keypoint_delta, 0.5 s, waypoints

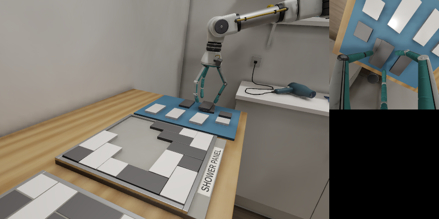R 200 248 826, 0 100 0, -92 0 40, 76, tips 0 -45 200, 39 23 199, -38 22 199. Base. Camera 303, 3 36 93, 100 -8 0

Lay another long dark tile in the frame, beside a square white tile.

R499524499497499499506500497t500500500i500500500m500500500
